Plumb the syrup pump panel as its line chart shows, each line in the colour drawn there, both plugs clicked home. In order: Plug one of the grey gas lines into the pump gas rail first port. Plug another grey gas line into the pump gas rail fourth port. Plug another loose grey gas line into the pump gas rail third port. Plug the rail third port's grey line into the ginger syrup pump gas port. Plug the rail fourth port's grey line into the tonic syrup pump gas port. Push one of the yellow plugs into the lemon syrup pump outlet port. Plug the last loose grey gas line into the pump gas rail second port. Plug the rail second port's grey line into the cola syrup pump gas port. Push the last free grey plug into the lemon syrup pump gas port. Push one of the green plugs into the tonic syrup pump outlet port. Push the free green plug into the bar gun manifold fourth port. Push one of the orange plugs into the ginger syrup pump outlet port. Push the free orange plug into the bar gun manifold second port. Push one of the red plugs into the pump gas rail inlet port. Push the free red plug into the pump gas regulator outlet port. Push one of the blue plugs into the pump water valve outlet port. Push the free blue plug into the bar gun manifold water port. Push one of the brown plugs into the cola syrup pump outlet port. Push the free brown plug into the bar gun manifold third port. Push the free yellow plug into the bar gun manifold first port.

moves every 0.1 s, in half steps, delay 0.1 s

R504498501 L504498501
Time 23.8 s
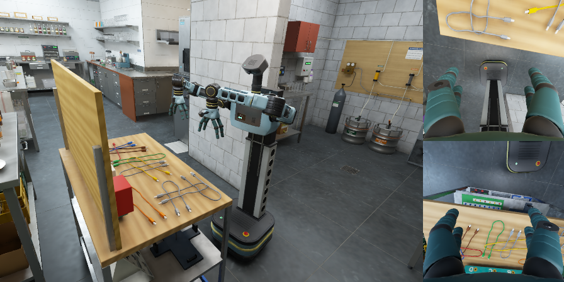C523 R450611620500600500574500433112t519434631i519566631m481566631r481434631e471580690 L504606536500600500426500567112t519566631i519434631m481434631r481566631e578563518

R504494501 L504494501
R504484501e500482498 L504484501e498486501
R502468500e499466498 L504468501e498470501
R502450500e499450498 L504450501e498454501
R504434501e499440496 L504436499e497444503
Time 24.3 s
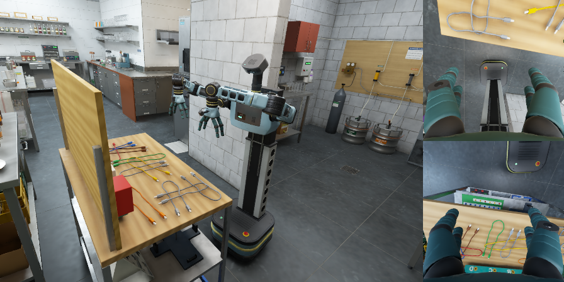C523 R450608620500600500574500433112t519434631i519566631m481566631r481434631e471578690 L504604536500600500426500567112t519566631i519434631m481434631r481566631e578561518

R504436501e499440498 L504436499e497444503
R504440499e499442498 L502442500e498446501
R504444499e499442498 L502444500e498446501
R502444499e499444498 L502446500e498446500
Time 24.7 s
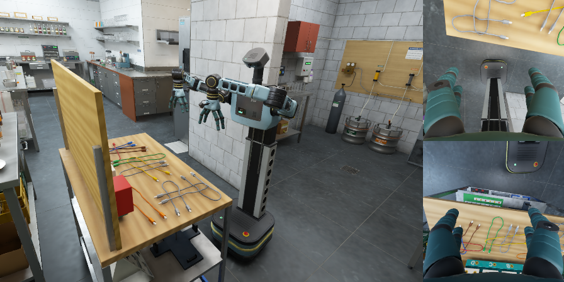C523 R450598621500600500574500433112t519434631i519566631m481566631r481434631e471569690 L505594536500600500426500567112t519566631i519434631m481434631r481566631e578552518

R502442500e500442500 L504442499e498444500
R504442501e500440500 L504442501e498444500
R504440501e500438500 L504440501e498442501
R504444501e500442500 L504446501e498444500
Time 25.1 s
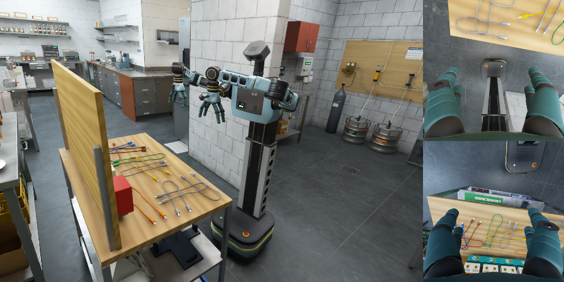C523 R450589620500600500574500433112t519434631i519566631m481566631r481434631e471559690 L504584536500600500426500567112t519566631i519434631m481434631r481566631e578542518

R504458501e500450500 L504458499e499452498
R504474501 L504476499
hold
hold
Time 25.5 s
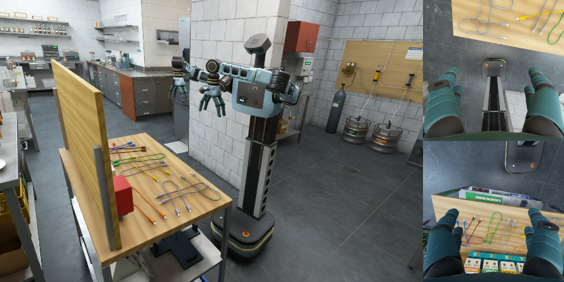C523 R450582620500600500574500433112t519434631i519566631m481566631r481434631e471551690 L505577536500600500426500567112t519566631i519434631m481434631r481566631e578534518

hold
hold
L501500504501500502500
L497508512507504504500
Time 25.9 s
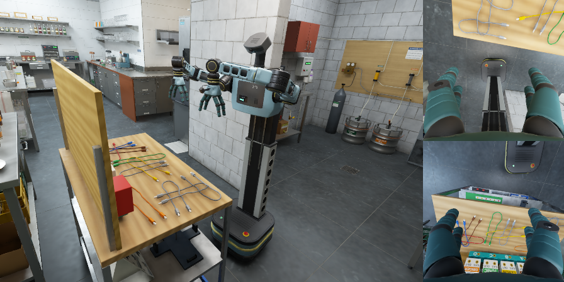C523 R450581620500600500574500433112t519434631i519566631m481566631r481434631e471551690 L505577536500600500426500567112t519566631i519434631m481434631r481566631e578534518

L492522523517506506500
L485536537530510511500
L477548554541512518500
L471556571554514525500e504568476
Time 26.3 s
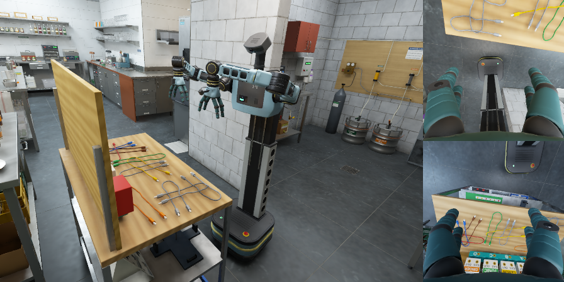C523 R450581621500600500574500433112t519434631i519566631m481566631r481434631e471551690 L503579538498600505428495569112t519566631i519434631m481434631r481566631e578537517

L467556585565512530500e510582474
L465552594575508537500e517592473
L462540600582502542500
L457528593589490548500
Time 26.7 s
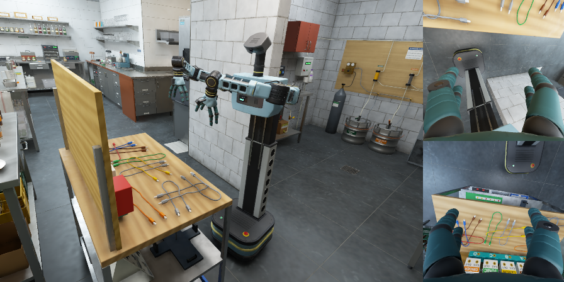C523 R450581621500600500574500433112t519434631i519566631m481566631r481434631e471551690 L497589553485590540437460566112t519566631i519434631m481434631r481566631e579549513

L455512578595478552500e547638485
L453502548596462552500e562642492
L456498512595444550500e573644503
L458508467593426543500e587644515
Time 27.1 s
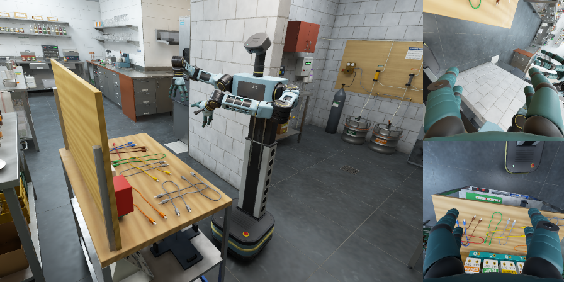C523 R450581620500600500574500433112t519434631i519566631m481566631r481434631e471551690 L488592568459552575450418529112t519566631i519434631m481434631r481566631e585569510

L469530425585408533500e600644528
L487566382576394518500e613636544
L515610351566382499500e624624557
L554658334555376478500e632608567
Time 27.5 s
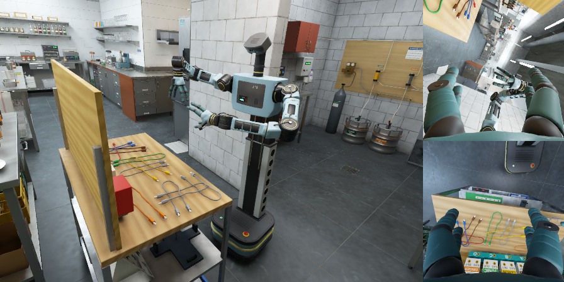C523 R450581621500600500574500433112t519434631i519566631m481566631r481434631e471551690 L481594559420504560470410467112t519566631i519434631m481434631r481566631e600592513

L600706335543376457500e638588575
L651744351534380434500e641568581
L684738369535386424500e627552588
L681682371542386428500e594552597
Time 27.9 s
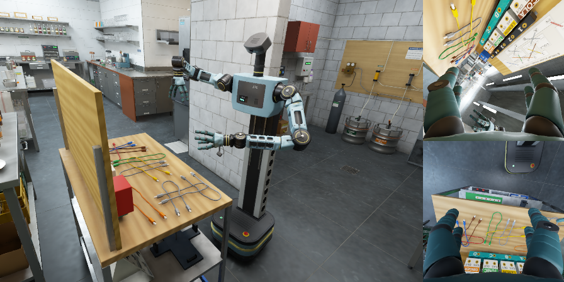C523 R450581621500600500574500433112t519434631i519566631m481566631r481434631e471551690 L489618534400508505490426433112t519566631i519434631m481434631r481566631e623607524

L669622372551388440500e557554604
L662588381560392449500e531556612
R500500500 L671580403567400454500e517552615
L687582434570410455500e513542616
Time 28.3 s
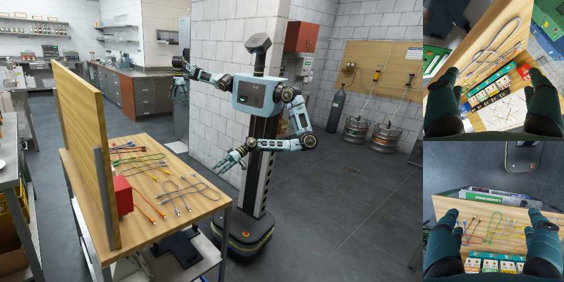C523 R450581621500600500574500433112t519434631i519566631m481566631r481434631e471551690 L518648511424548456514445417112t519566631i519434631m481434631r481566631e636615539

L702584466570420457500e514532612
L709582497568432459500e516520605
L704574523565442462500e516512596
L693562543562450466500e516506586
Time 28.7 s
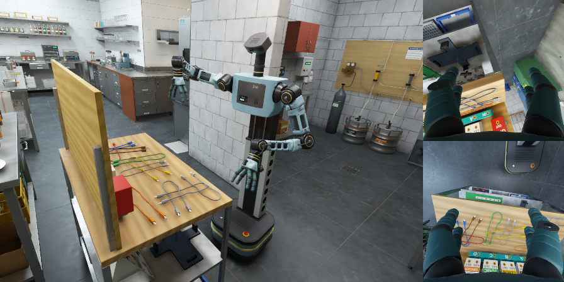C523 R450581620500600500574500433112t519434631i519566631m481566631r481434631e471551690 L553663500468584456549475416112t519566631i519434631m481434631r481566631e640620558

L676550555557458468500e512500577
L654536560552466473500e511498564
L630524558544472480500e510494554
L603516552537478484500e508494543
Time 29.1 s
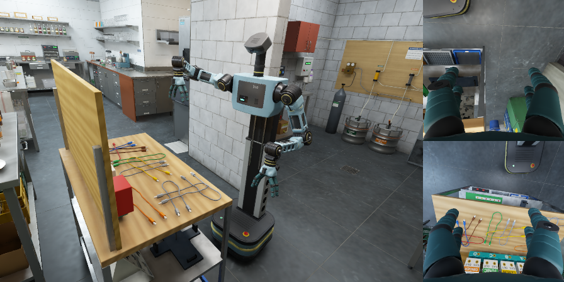C523 R450581620500600500574500433112t519434631i519566631m481566631r481434631e471550690 L580672507489597479564490424112t519566631i519434631m481434631r481566631e643620571

L577510541528484488500e505496530
L551506527516490492500e502498519
L527502515510494494500e500500508
hold
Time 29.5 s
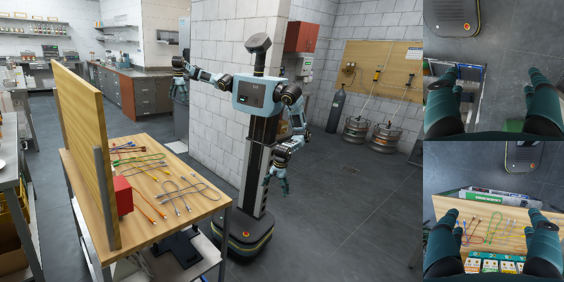C523 R450581620500600500574500433112t519434631i519566631m481566631r481434631e471550690 L597675516499600498573500432112t519566631i519434631m481434631r481566631e644619578

hold
hold
hold
hold
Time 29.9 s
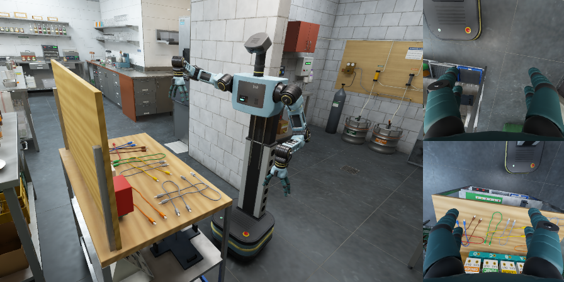C523 R450581620500600500574500433112t519434631i519566631m481566631r481434631e471550690 L599675517500600500574500433112t519566631i519434631m481434631r481566631e644619578

L504500501
hold
hold
hold
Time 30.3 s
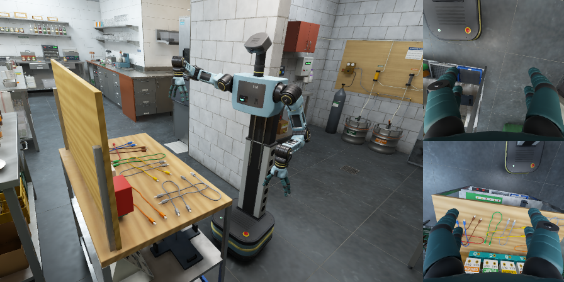C523 R450581620500600500574500433112t519434631i519566631m481566631r481434631e471550690 L599675517501600500574500433112t519566631i519434631m481434631r481566631e644619578

hold
R505500497498498500500
R507504489494494499500
R511510480488488497500
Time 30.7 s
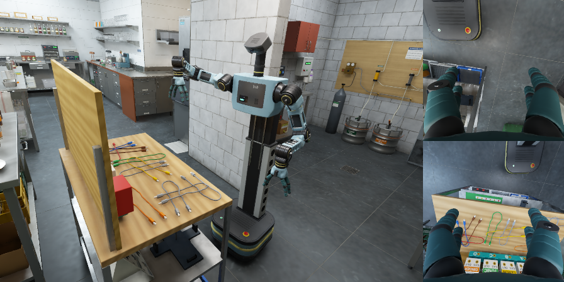C523 R450581620500600500574500433112t519434631i519566631m481566631r481434631e471550690 L599675517501600500574500433112t519566631i519434631m481434631r481566631e644619578

R514516468483484496500
R520520460477478494500
R525524448469474492500
R529524441463470493500
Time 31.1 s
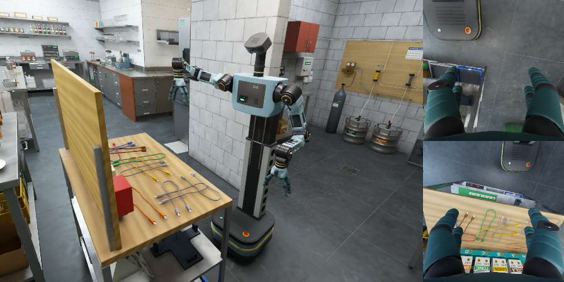C523 R451584616503600492579493439112t519434631i519566631m481566631r481434631e471551690 L599675517501600500574500433112t519566631i519434631m481434631r481566631e644619578

R532522434456468494500
R533518430450466494500
R536514426443466497500
R535506424438468501500e517530523 Le500500498
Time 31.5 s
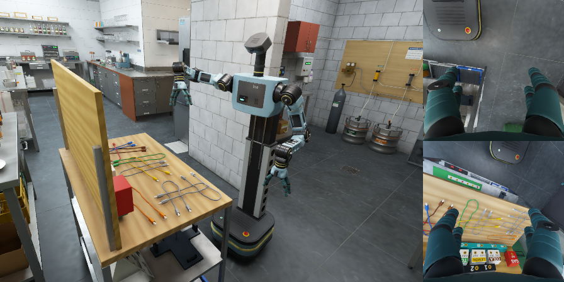C523 R456587606509596474587480455112t519434631i519566631m481566631r481434631e471555691 L599675517501600500574500433112t519566631i519434631m481434631r481566631e644619578

R532496426433470506500e520528527
R528486428427474511500e525520533
R520474433424478517500e530516536
R507464444425486523500e534508539
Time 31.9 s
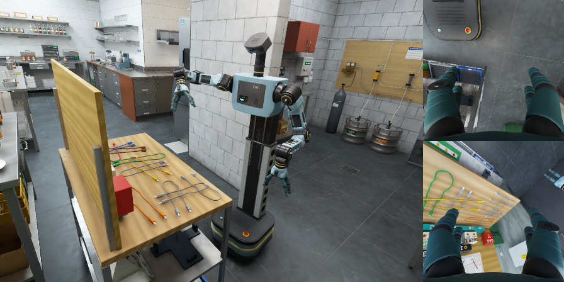C523 R462588591517580442594469484112t519434631i519566631m481566631r481434631e474559695 L599675517501600500574500433112t519566631i519434631m481434631r481566631e644619578

R495456453427496532500e540498540 Le500500500
R483448467429504540500e541490543
R472442479433512548500e544476539 Le500502500
R461438491439520555500e545464536
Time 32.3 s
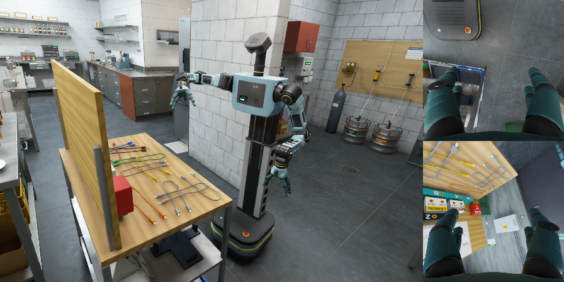C523 R461581582511552415598481501112t519434631i519566631m481566631r481434631e479559701 L599675517501600500574500433112t519566631i519434631m481434631r481566631e644619578

R454436501446528563500e540450528
R453432507453534569500e534440523
R455426506459540568500e520434509
R456420496465544559500e497438487
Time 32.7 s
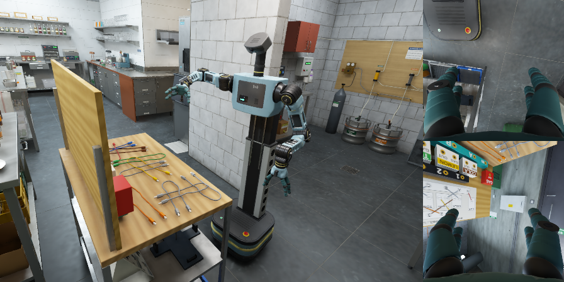C523 R455571580490525404599508492112t519434631i519566631m481566631r481434631e486553706 L599675517501600500574500433112t519566631i519434631m481434631r481566631e644619578

R452432484476550539500e474460473 L502500499
R451456480488550518500e459484463
R453488482502550499500e454506462
R457522492517546488500e456516461
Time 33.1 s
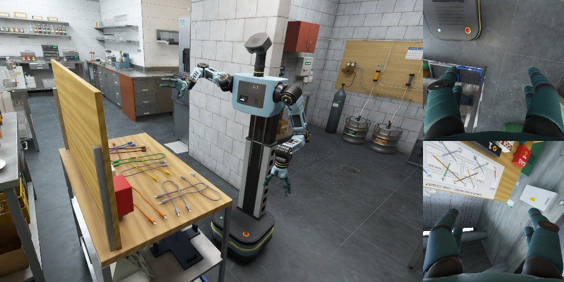C523 R445558579460499409586534462112t519434631i519566631m481566631r481434631e484545703 L599675517501600500574500433112t519566631i519434631m481434631r481566631e644619578

R465554502536542480500
R476582513553538476500
R491606520567530471500
R503618521565524462500
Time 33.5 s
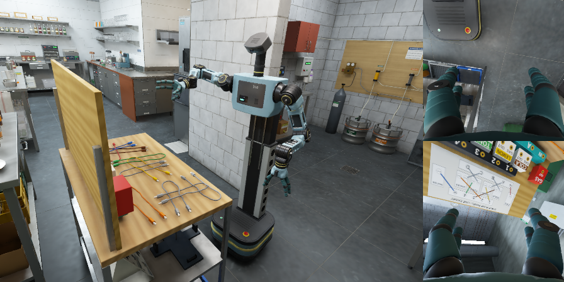C523 R438564578439516423577534446112t519434631i519566631m481566631r481434631e477548697 L599675516501600500574500433112t519566631i519434631m481434631r481566631e644619578

R507616520546522454500e465614459 Le500500498
R500606527521530445500e482646465
R487602546503540443500e510662476
R474602574496552441500e539662491
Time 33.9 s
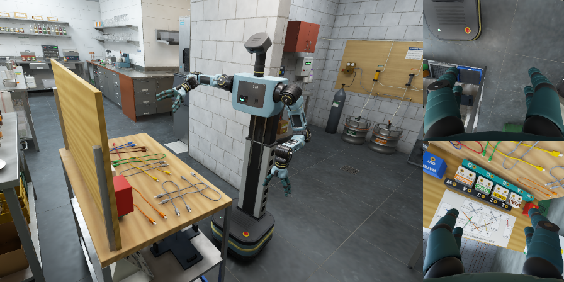C523 R438584581438551441578532446112t519434631i519566631m481566631r481434631e471563690 L599675516501600500574500433112t519566631i519434631m481434631r481566631e644619578

R472610600496558441500e562650500
R474620623498564442500e580632509
R485626640503564443500e591612514
R498628652507564444500e599592518
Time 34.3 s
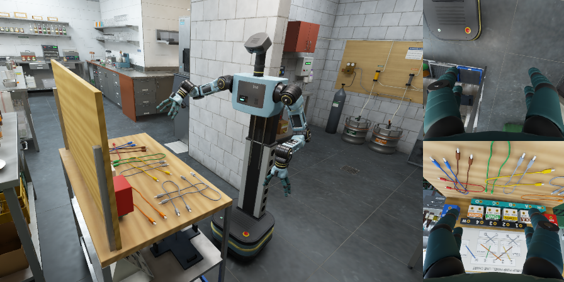C523 R434599593442568454568508427112t519434631i519566631m481566631r481434631e479588690 L599675516501600500574500433112t519566631i519434631m481434631r481566631e644619578

R513624658513562448500e599572518
R526616658514560452500e598556520
R537602653517556457500e592542518
R544588642516550461500e584530518
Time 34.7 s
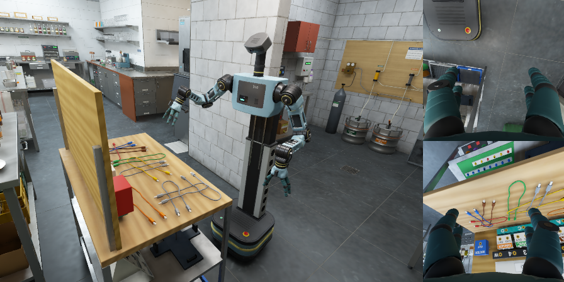C523 R433621618455586475539494408112t519434631i519566631m481566631r481434631e496602693 L599675516501600500574500433112t519566631i519434631m481434631r481566631e644619578

R548572627515544464500e572520515
R545558605513536470500e561512513
R540544584511528478500e547506509
R531530561510520484500e534504506
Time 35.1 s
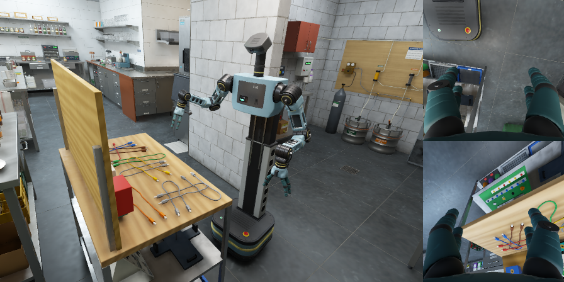C523 R440635641471595492511495401112t519434631i519566631m481566631r481434631e510607696 L599675517501600500574500433112t519566631i519434631m481434631r481566631e644619578

R520518538506514491500
hold
hold
hold
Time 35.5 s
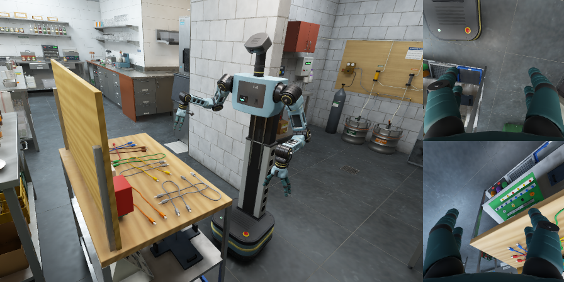C523 R445640652479598499500499400112t519434631i519566631m481566631r481434631e515607697 L599675517501600500574500433112t519566631i519434631m481434631r481566631e644619578

hold
hold
hold
hold
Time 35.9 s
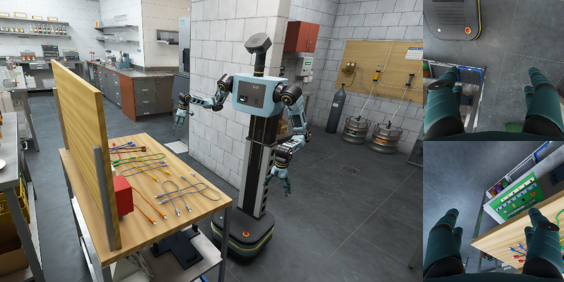C523 R445641652479598500499500400112t519434631i519566631m481566631r481434631e515607697 L599675517501600500574500433112t519566631i519434631m481434631r481566631e644619578

hold
hold
hold
hold
